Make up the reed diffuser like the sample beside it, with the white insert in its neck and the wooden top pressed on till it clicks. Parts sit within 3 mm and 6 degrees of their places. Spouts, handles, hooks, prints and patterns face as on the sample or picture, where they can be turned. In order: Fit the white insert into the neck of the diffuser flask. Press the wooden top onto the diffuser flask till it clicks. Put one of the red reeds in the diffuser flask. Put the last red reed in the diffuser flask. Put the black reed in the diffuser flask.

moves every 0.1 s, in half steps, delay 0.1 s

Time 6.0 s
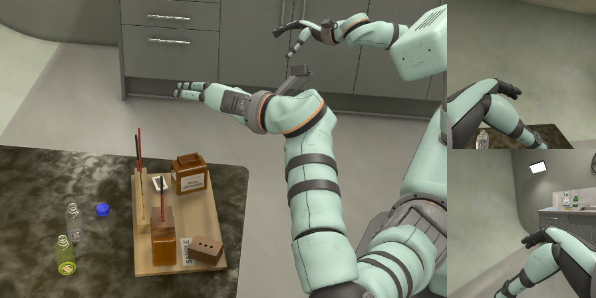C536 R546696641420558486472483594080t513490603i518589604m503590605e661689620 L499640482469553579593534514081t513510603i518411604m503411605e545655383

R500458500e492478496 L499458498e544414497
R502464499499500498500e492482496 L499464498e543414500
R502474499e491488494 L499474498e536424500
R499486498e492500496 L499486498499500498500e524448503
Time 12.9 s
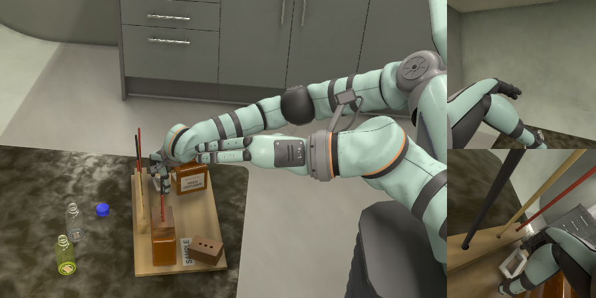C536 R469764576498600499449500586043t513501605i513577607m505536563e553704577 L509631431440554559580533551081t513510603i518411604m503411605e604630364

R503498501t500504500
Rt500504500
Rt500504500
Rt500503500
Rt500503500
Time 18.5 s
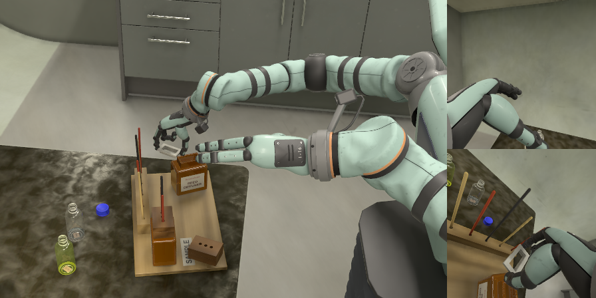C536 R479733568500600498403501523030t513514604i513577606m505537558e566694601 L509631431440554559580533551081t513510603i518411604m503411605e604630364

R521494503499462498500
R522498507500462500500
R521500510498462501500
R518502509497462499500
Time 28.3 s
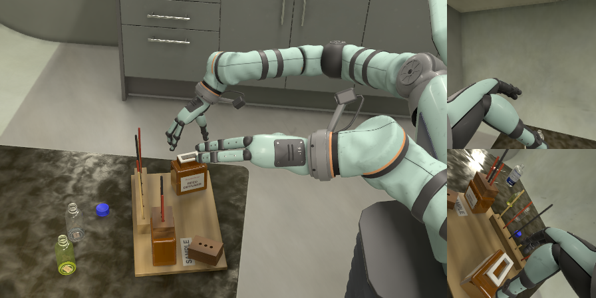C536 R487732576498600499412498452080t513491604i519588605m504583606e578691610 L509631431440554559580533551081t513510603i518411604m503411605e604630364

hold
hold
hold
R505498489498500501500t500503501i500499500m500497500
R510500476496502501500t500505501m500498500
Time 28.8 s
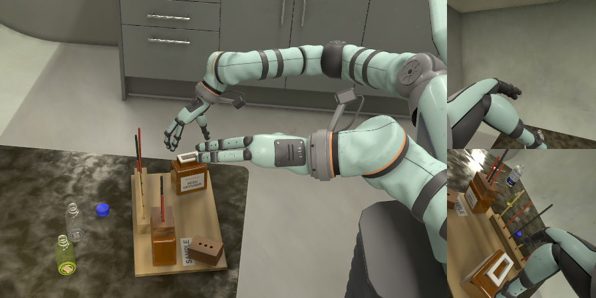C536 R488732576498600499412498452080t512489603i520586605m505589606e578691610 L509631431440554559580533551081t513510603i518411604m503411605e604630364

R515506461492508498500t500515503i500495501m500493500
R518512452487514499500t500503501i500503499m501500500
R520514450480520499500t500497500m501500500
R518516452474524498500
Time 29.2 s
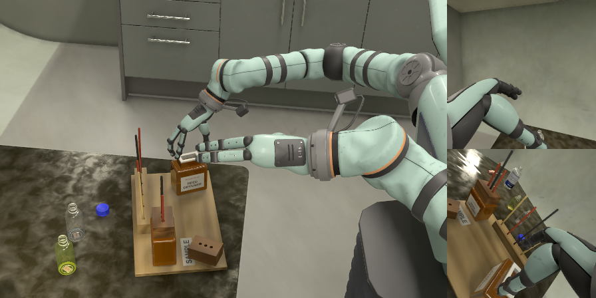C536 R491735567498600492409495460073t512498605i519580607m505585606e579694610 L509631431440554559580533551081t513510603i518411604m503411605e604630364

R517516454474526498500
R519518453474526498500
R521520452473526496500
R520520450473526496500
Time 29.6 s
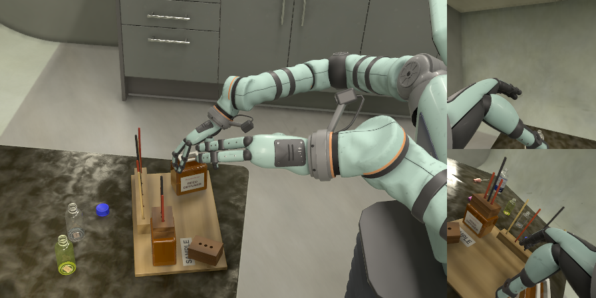C536 R494739556497596473402491480078t513493604i519583606m506586606e583701609 L509631431440554559580533551081t513510603i518411604m503411605e604630364

R518520452473526499500
R519520453473528499500
R519522453473528496500
R519524453473526496500
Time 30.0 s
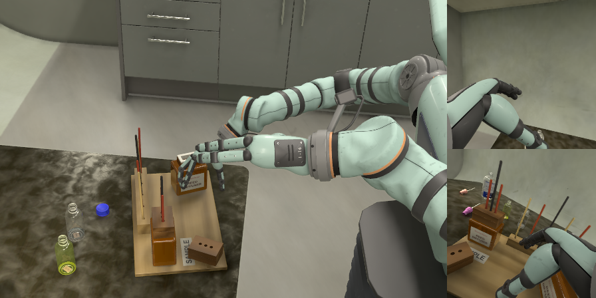C536 R497743546492590457400491500079t512493604i519583606m506586606e586709605 L509631431440554559580533551081t513510603i518411604m503411605e604630364

R518524452473526499500
R518524452474528498500
R516524453476526497500
R516526453477522499500
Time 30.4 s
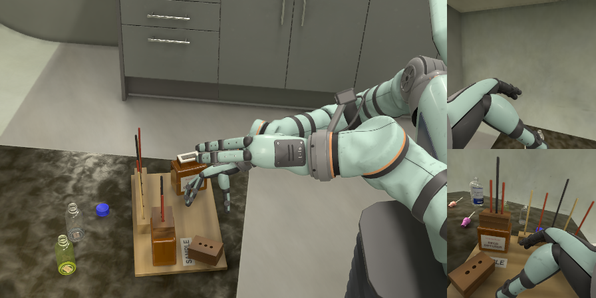C536 R501749533482579441403496524079t512493604i519583606m506586606e594726593 L509631431440554559580533551081t513510603i518411604m503411605e604630364

R513528452483516500500
R509526456490510500500
R505520468
R502514482
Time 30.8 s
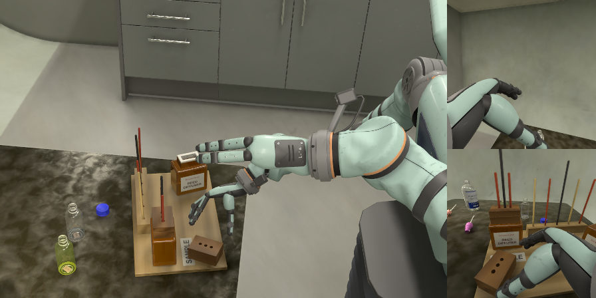C536 R503755523476572435406500535079t512493604i519583606m506586606e598734582 L509631431440554559580533551081t513510603i518411604m503411605e604630364

R500506493
hold
hold
hold
hold
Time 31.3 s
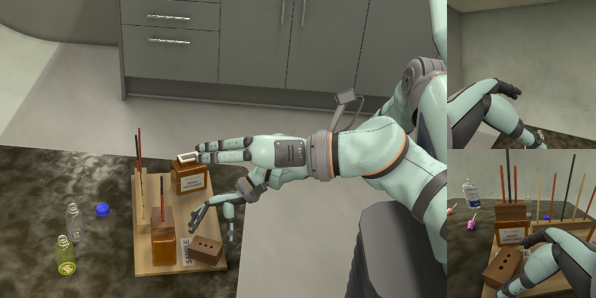C536 R503757522476572435406500535079t512493604i519583606m506586606e598735581 L509631431440554559580533551081t513510603i518411604m503411605e604630364

R501498502
hold
R501498502
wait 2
R499506491
R496514483500502500500
R494518480
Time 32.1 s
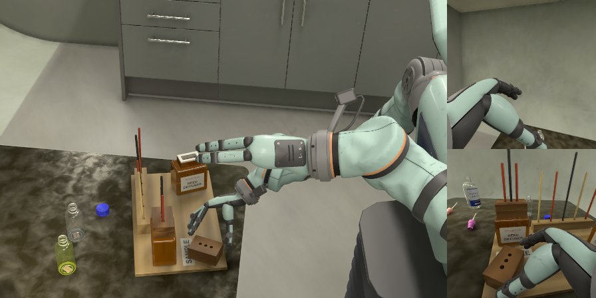C536 R502759520476572435406500535079t512493604i519583606m506586606e598736579 L509631431440554559580533551081t513510603i518411604m503411605e604630364

R492518481
R495514486
R499508491
hold
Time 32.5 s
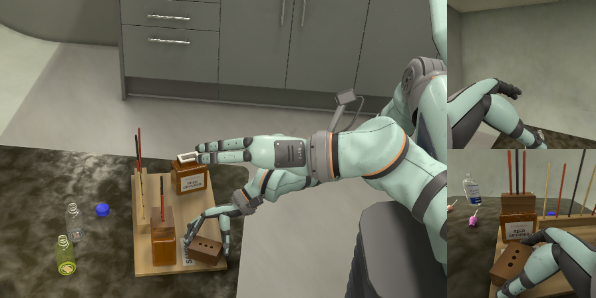C536 R501762517476572435406500535079t512493604i519583606m506586606e597737576 L509631431440554559580533551081t513510603i518411604m503411605e604630364

Ri501503499
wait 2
Rt500506500i500499499m499496499
Ri500499499
Rt500506500i500502499m500495500
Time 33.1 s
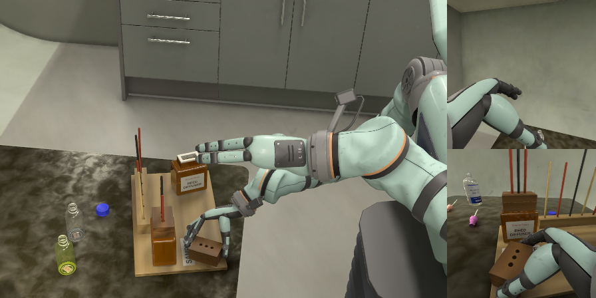C536 R500763516476572435406500535072t513497604i520581607m505583605e597737575 L509631431440554559580533551081t513510603i518411604m503411605e604630364

Rt500499500i500506498m500494500
hold
Rm500495500
Rm500495500
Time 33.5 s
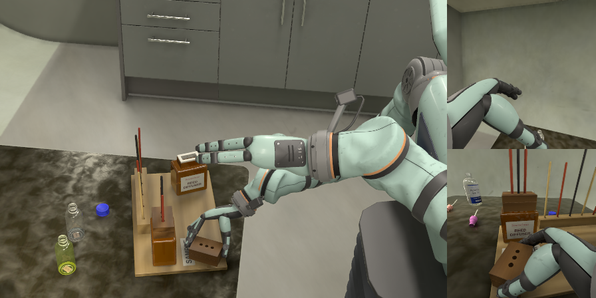C536 R500763516476572435406500535072t513496604i520583606m505577605e597737575 L509631431440554559580533551081t513510603i518411604m503411605e604630364

Rm500495500
Rt500509501i500501500m500497500
Rt501528501i500492502m500490499
Rt502543495i499483502m500482496
Rt502544493i499480502m499476495
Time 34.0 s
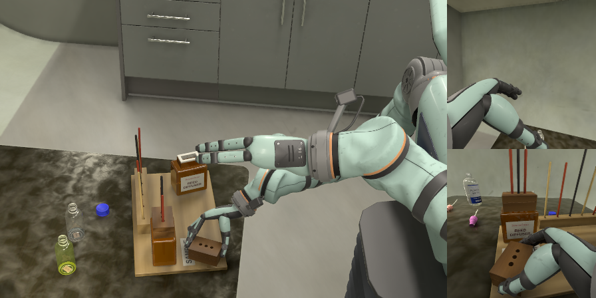C536 R500763516476572435406500535065t513501605i520581607m505576605e597737575 L509631431440554559580533551081t513510603i518411604m503411605e604630364

Rt502543492i499482501m499474494
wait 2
R501488502i499485501
R501476504
R499460513500496500500
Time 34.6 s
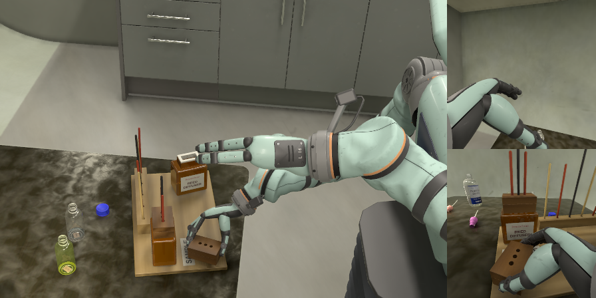C536 R500760517476572435406500535062t513502605i520578607m505576605e596737576 L509631431440554559580533551081t513510603i518411604m503411605e604630364

R497446524500492500500
R491442544500484500500
R487442562500474500500
R483448574500468500500
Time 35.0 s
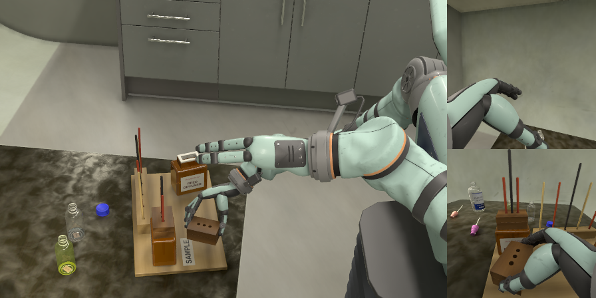C536 R499749525484572433403500524062t513502605i519578607m505576605e591728589 L509631431440554560580533551081t513510603i518411604m503411605e604630364

R482454580500466500500
R481456586498466501500
R479460589500466500500
R475462592500466500500t500542492m500474494
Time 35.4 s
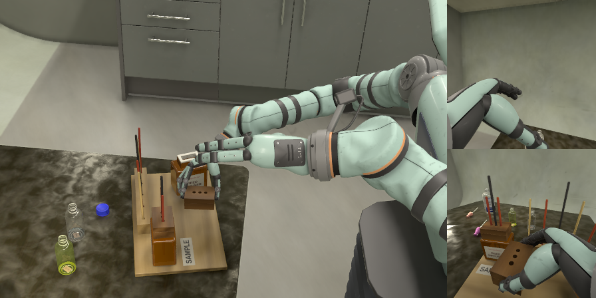C536 R495741541499572431400500501062t513502605i519578607m505576605e586712603 L509631431440554559580533551081t513510603i518411604m503411605e604630364

R477466591500464500500
R480472588498464501500
R481476586498466501500
R483482579500474500500
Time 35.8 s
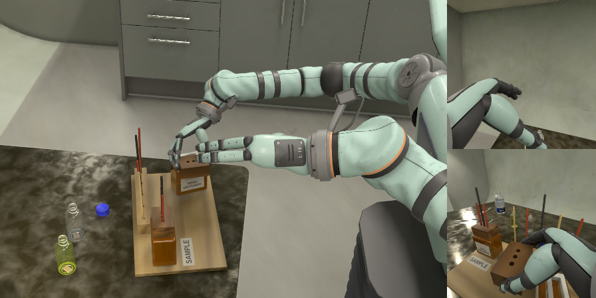C536 R490735562517572433403500475062t512502605i520578607m505576605e579703606 L509631431440554559580533551081t513510603i518411604m503411605e604630364

R486488568500482500500
R490498550500490500500
R495506535
R498512518
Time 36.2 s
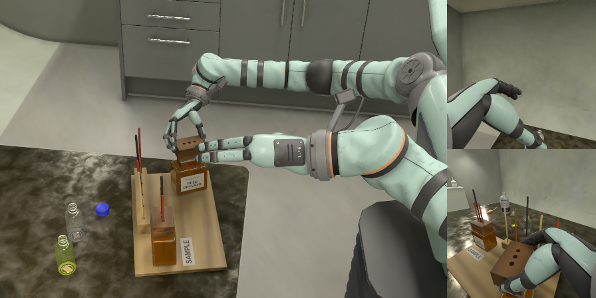C536 R487734576525572435407499464062t512502605i520578607m505576605e569698601 L509631431440554559580533551081t513510603i518411604m503411605e604630364

R502512506502500499500
R503506501
hold
hold
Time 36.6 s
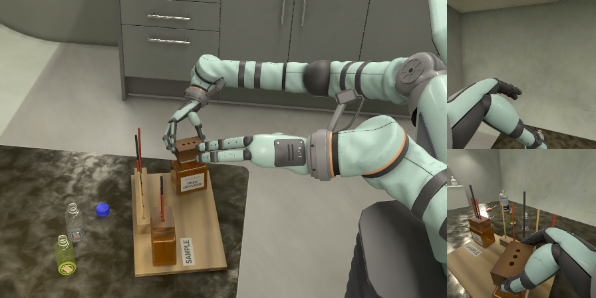C536 R487736577525572435407500464062t512502605i520578607m505576605e568699600 L509631431440554559580533551081t513510603i518411604m503411605e604630364

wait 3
R503496498
Rt503542492
hold
R502498499
hold
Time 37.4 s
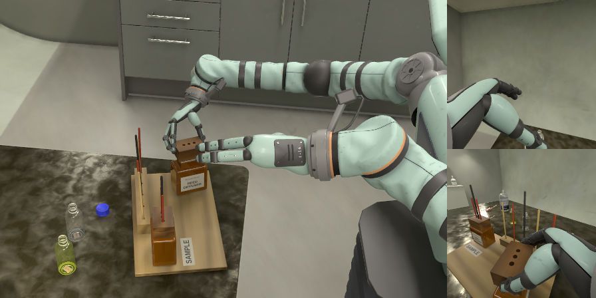C536 R487736577525572435407500464062t512502605i520578607m505576605e568699600 L509631431440554559580533551081t513510603i518411604m503411605e604630364

hold
R503500498500502500500
R503506498499504498500
R504510499
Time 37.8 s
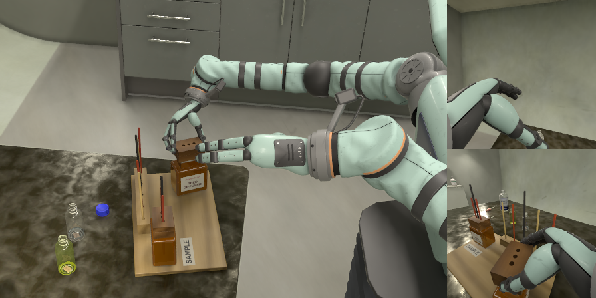C536 R487737577525572435407500464062t512502605i520578607m505576605e568699600 L509631431440554559580533551081t513510603i518411604m503411605e604630364

R503512501
R502512499
R502510499
R503512501
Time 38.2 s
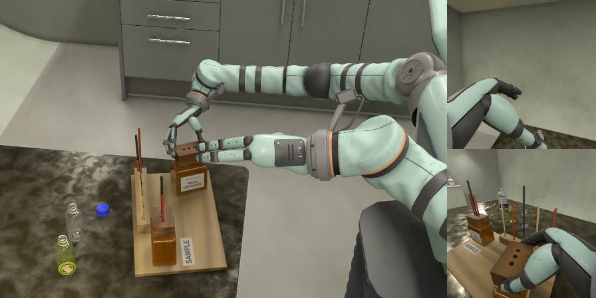C536 R487740577525571434406501465062t512502605i520578607m505576605e568701599 L509631431440554559580533551081t513510603i518411604m503411605e604630364

R502512499
R502510499
R503512501
R504516499
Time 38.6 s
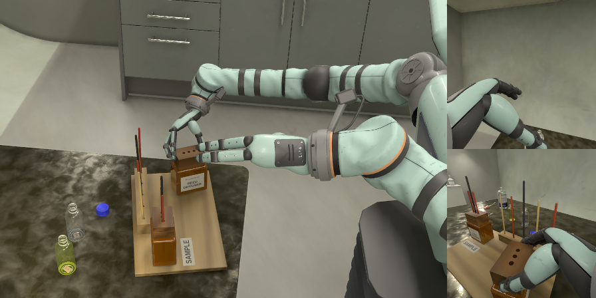C536 R487742577524571434406500465062t513502605i520578607m506576605e567701598 L509631431440554559580533551081t513510603i518411604m503411605e604630364

R503518498
R503520498
R503520498t501543491i498483501m499477495
hold
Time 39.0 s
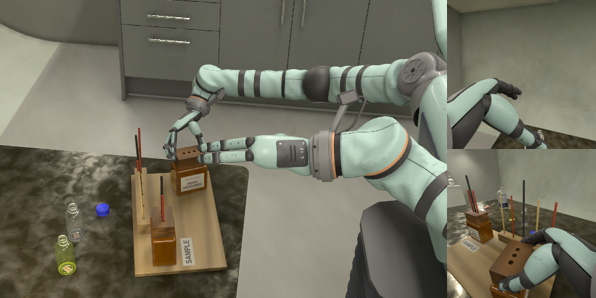C536 R487743577524572434406499465062t515502605i521578607m506576605e566702597 L510631431440553559580533551081t513510603i518411604m503411605e604630364

hold
hold
R503510498
R503502498
R503496498
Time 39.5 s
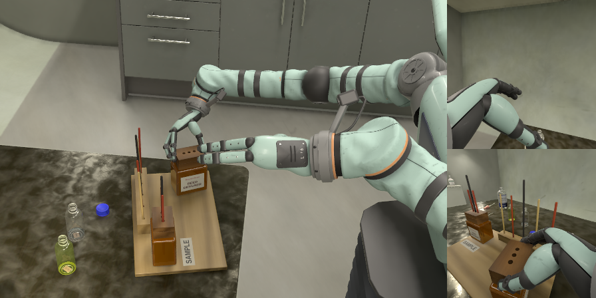C536 R487743577524572435406500465062t515502605i521578607m507576605e567702597 L509631431440554559580533551081t513510603i518411604m503411605e604630364

R503490498
R503490498500500500500
hold
Rt504543491m499476495
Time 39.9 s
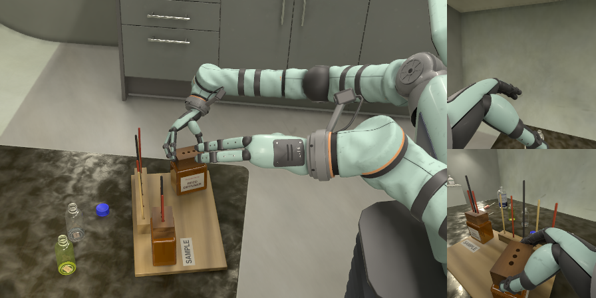C536 R487743577524572435406500465062t513503605i520578607m506577605e568702598 L509631431440554559580533551081t513510603i518411604m503411605e604630364

hold
hold
hold
Rt504541492i499484501m500477496
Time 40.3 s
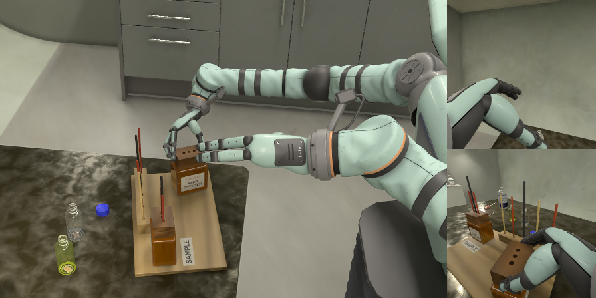C536 R487742577524572435406500465062t514503605i520578607m505576605e568702598 L509631431440554559580533551081t513510603i518411604m503411605e604630364

R502496499t501520499i500492501m500489499
R503498501t499500500i500500501m500499500
Rt500499500i500501500m500501500
R503492501t500499500i500502500m500502500
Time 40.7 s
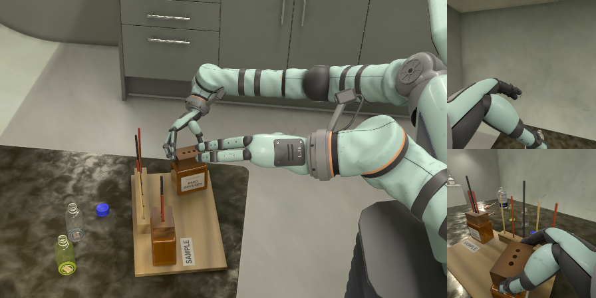C536 R487742577524572435406500465066t513499605i520580607m505578605e568702598 L509631431440554559580533551081t513510603i518411604m503411605e604630364

R501478502t501500501i500502500m500502500
R501464504t501498501m500503500
R500458507t501491499i500504499m500511500
R500456510t500492498i500506498
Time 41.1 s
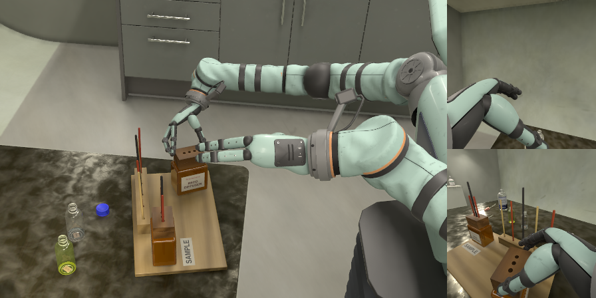C536 R487736578524572435406500465074t514496605i520582607m505583605e568699600 L509631431440554559580533551081t513510603i518411604m503411605e604630364

R500462507i500506498
R499472506i500505498
R499484503
hold
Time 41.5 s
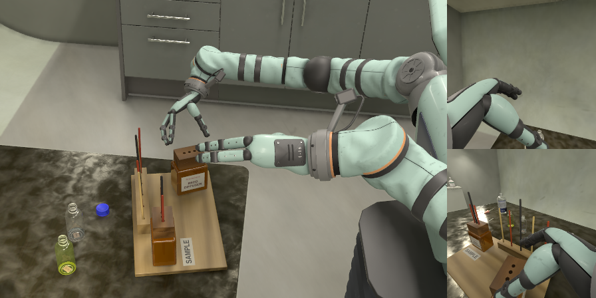C536 R486731579524572435406500465080t513490603i520585606m505589605e568697601 L509631431440554559580533551081t513510603i518411604m503411605e604630364

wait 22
Rm500499500
Ri498503499m499487500
Ri496503499m499460488
Ri494503499m499454471
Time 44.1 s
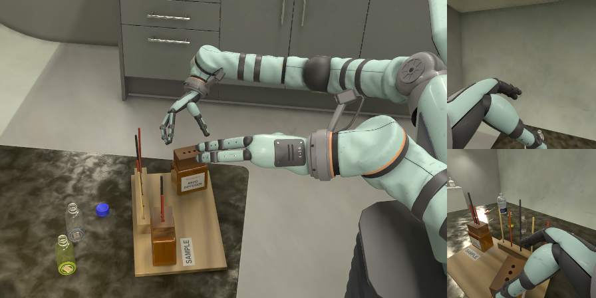C536 R486731579524572435406500465080t513490603i519586605m505586605e568696601 L509631431440554559580533551081t513510603i518411604m503411605e604630364

Ri495501499m500465461
Rm501485470
Rm501496485
hold
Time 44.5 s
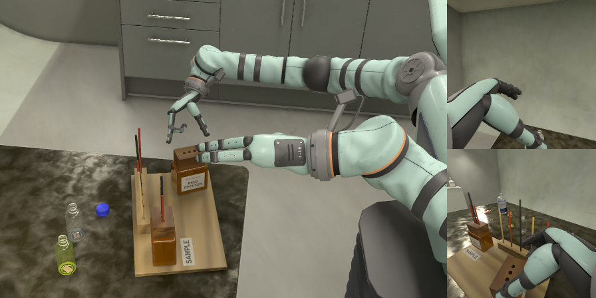C536 R486731579524572435406500465059t513490603i513587605m505538568e568696601 L509631431440554559580533551081t513510603i518411604m503411605e604630364

Rm500500498
hold
hold
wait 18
R494494502500502500500t500509501i500495501
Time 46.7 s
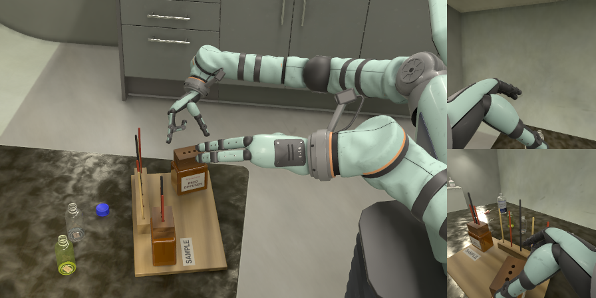C536 R486731579524572435406500465059t513490603i513587604m505537562e568696601 L509631431440554559580533551081t513510603i518411604m503411605e604630364

R485490503500504500500t500515501i500489501
R476488504500510500500t500515501i500488501
R468484507501518502500t499512500i500492499
R463482510501526502500t499513500i500493499
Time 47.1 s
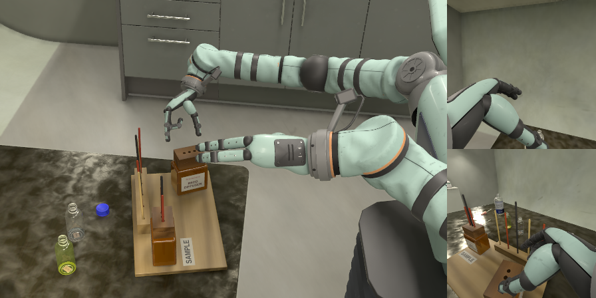C536 R483730580522571434405500469041t513503605i513576606m505537562e565695600 L509631431440554559580533551081t513510603i518411604m503411605e604630364

R462478511499530503500t500513500i500491500
R459478511499532503500t500511500i500489500
R457478512499534503500t500509500i500488500
R460480508501534502500t500502500i500493500
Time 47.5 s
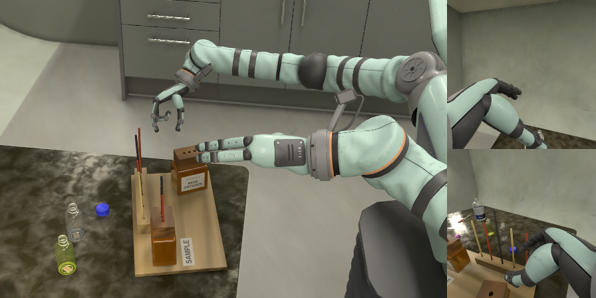C536 R472725583504572430400499492019t513518605i513564606m505537562e564693599 L509631431440554559580533551081t513510603i518411604m503411605e604630364

R461482507501532502500t501510498i501488498m500500499
R463486503501528502500t500501500i500497500m500499500
R467490498501522502500t500506498i500493498
R473498492501514502500t501518494i502482493m500500498
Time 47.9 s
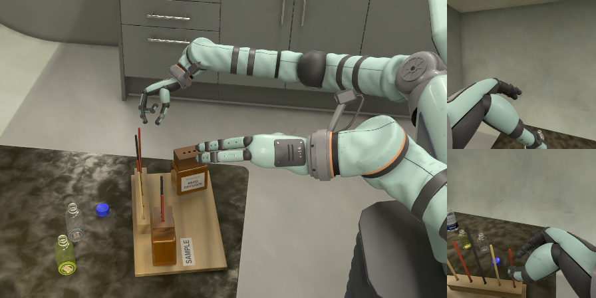C536 R463723584490572431401498513008t513525604i514554605m505537562e563692599 L509631431440554559580533551081t513510603i518411604m503411605e604630364

R479506487500508500500t500501500i500498500m500501500
R488514482t501507498i501493498m500500499
R494518480t499491503i498510503m500500501
R498514482m500500501
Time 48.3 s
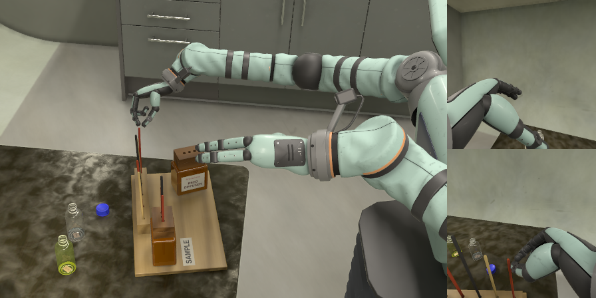C536 R458725581485572432402499520000t514533602i514545603m505537561e560693595 L509631431440554559580533551081t513510603i518411604m503411605e604630364

R500510486t499492502
hold
hold
hold
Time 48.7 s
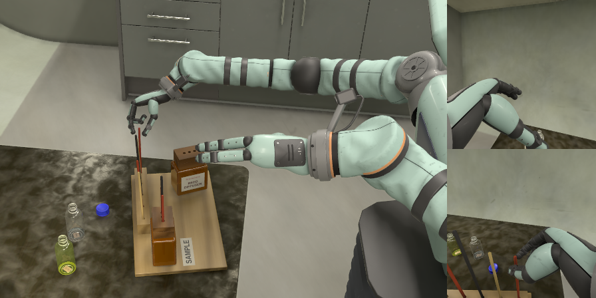C536 R457727579485572432402498520008t512524604i513554605m505537562e559694595 L509631431440554559580533551081t513510603i518411604m503411605e604630364

hold
Rt500503500i500499500
Rt500505500i500496500
R504496499
Rt500504500i500496500
Rt500504500i500496500
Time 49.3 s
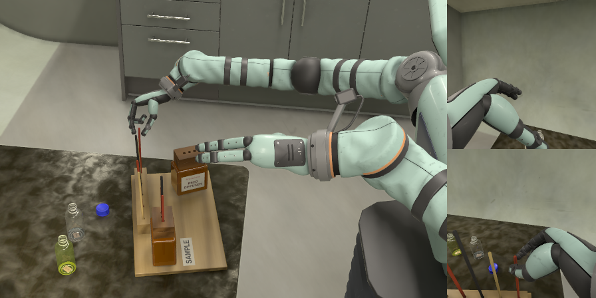C536 R457727579485572432402498520002t513529604i513551605m505537562e560694595 L509631431440554559580533551081t513510603i518411604m503411605e604630364

Rt500501500i500499500m500500499
Rt500501500i500499500m500499500
Rt500501500i500499500
Rm500500499
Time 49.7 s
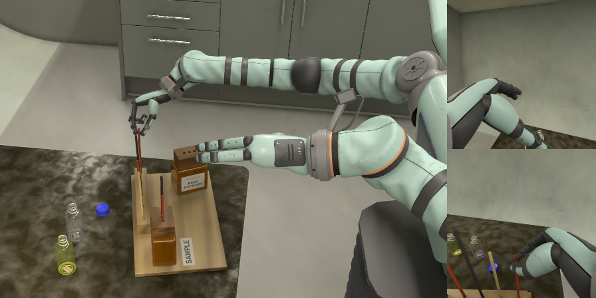C536 R457727579485572432402498520000t513531604i513548605m505536562e560694595 L509631431440554559580533551081t513510603i518411604m503411605e604630364

Rm500501500
Rt500502500i500499500m500500499
Ri500498500
Rm500500499
Rt500502499i500497499
R503488501
R503478501i500498499
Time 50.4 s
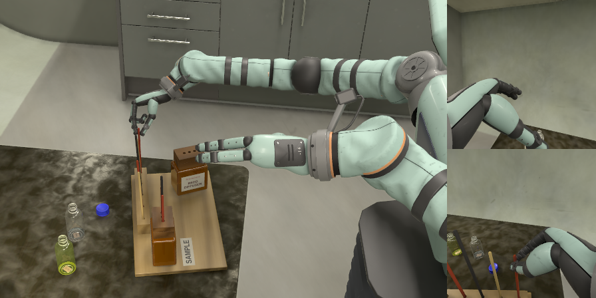C536 R457727579485572432402498520000t513532605i513547606m505537561e560694595 L509631431440554559580533551081t513510603i518411604m503411605e604630364

R503468498i500499500
R503460498
R503456498i500498500
R506450498498502501500e507476517
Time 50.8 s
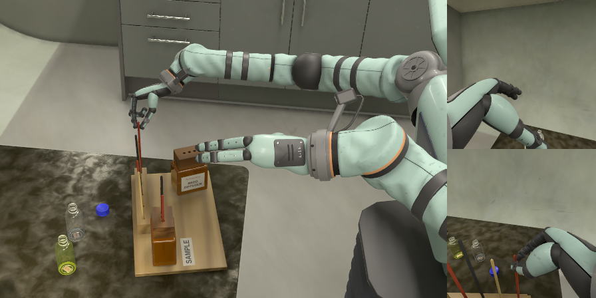C536 R457722579485572432402498520000t513532604i513547606m505537561e560692597 L509631431440554559580533551081t513510603i518411604m503411605e604630364

R516442499498508501500
R528434498498512501500
R548428499497516499500
R562428499496520501500
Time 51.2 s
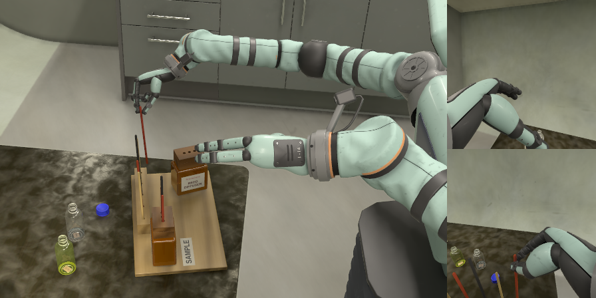C536 R461708578480571433404498527000t513532604i513547606m505537561e568683607 L509631431440554559580533551081t513510603i518411604m503411605e604630363

R571440498496522501500t500501500
R575452497494520499500
R569468499496514498500i500499499
R559482498497510499500
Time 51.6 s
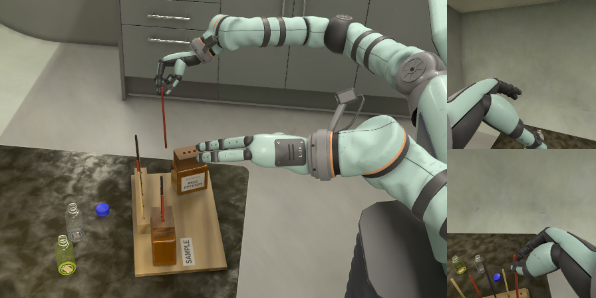C536 R474697578470570435409499541000t512532604i513547606m505537561e581675616 L509631431440554559580533551081t513510603i518411604m503411605e604630364

R544496497
R529508497499502498500
R516512499t500503500i500498500
R506512501500500500500
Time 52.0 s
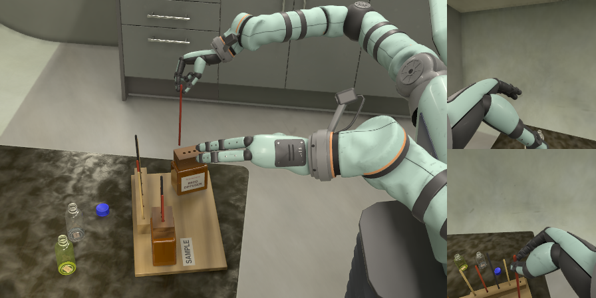C536 R484697578467569436411500546000t512532605i513547605m505537561e590669620 L509631431440554559580533551081t513510603i518411604m503411605e604630364

Rt501502499
hold
hold
Rt500501500
